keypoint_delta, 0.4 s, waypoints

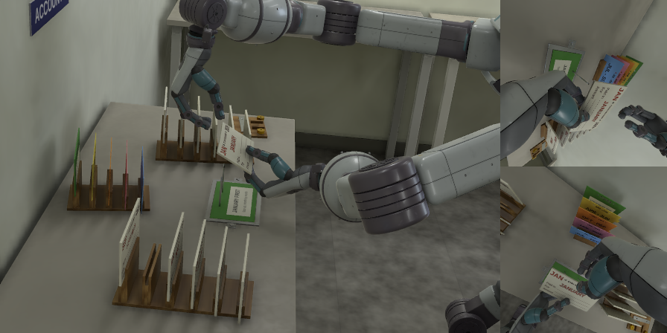R -35 682 1719, 58 81 -3, -81 58 4, 16, tips 21 40 153, 34 76 155, 9 76 154. L 63 777 1723, -70 -37 61, 50 -87 5, 0, tips 22 -49 153, 31 -68 154, 5 -67 154. Base. Camera 907, 4 42 91, 100 -8 0

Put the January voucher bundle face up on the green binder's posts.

R512472480434545503432522503t500501500i500499500m500499500 L515484497477555504489559503t505464482i498523489m502513494 B500500500
